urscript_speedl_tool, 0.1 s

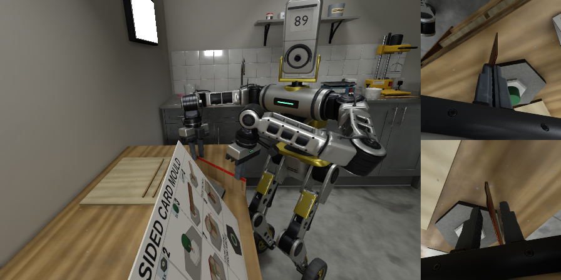R -62 359 769, 9 99 -11, 74 1 67, 26. L 81 358 609, -14 98 14, -73 0 -68, 1. Base. Camera 1276, -1 36 93, 100 3 0

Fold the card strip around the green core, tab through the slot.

speedl(in_tool([0.000, 0.000, 0.000, 0.00, 0.00, 0.00]), a=5) # right
rq_move(196) # right
speedl(in_tool([0.000, 0.000, 0.000, 0.00, 0.00, 0.00]), a=5) # left
rq_move(255) # left
set_base([0.000, 0.000, 0.00])
